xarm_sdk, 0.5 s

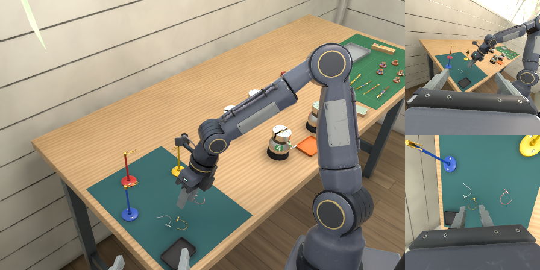R 454 -216 80, 28 16 -95, -40 -87 -27, 31. L 432 102 284, 12 -95 -28, -95 -19 23, 110. Camera 274 451 880, 16 -76 -63, -98 -22 2
right.set_servo_cartesian([453.6, -216.4, 80.4, -163.9, -10.4, -27.7])
right.set_gripper_position(242)
left.set_servo_cartesian([431.5, 102.2, 284.0, 140.4, -68.9, -41.1])
left.set_gripper_position(850)

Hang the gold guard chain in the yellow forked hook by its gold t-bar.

right.set_servo_cartesian([459.3, -207.6, 53.9, -175.1, -18.4, -10.1])
left.set_servo_cartesian([431.6, 102.3, 284.0, 140.5, -69.0, -41.2])
